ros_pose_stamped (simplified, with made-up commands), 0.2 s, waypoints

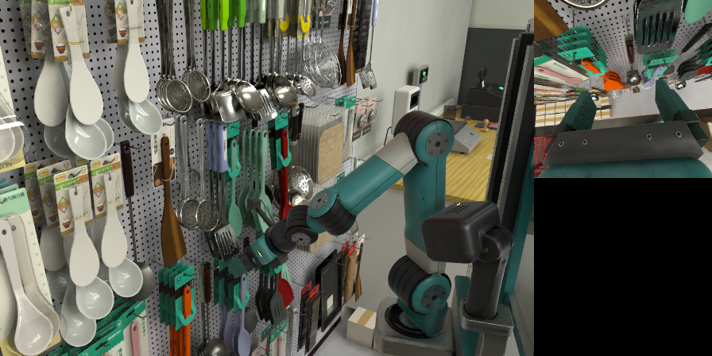R 615 -23 1133, 71 -21 -67, -28 -96 0, 92. Camera 296 912 1717, 26 -89 -36, -96 -28 0
pose: {position: {x: 0.6151, y: -0.0225, z: 1.1334}, orientation: {x: 0.903, y: -0.131, z: 0.404, w: 0.058}}
gripper: {position: 0.0916}

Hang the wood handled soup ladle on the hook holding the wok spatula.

pose: {position: {x: 0.6146, y: -0.0225, z: 1.1127}, orientation: {x: 0.904, y: -0.131, z: 0.404, w: 0.058}}
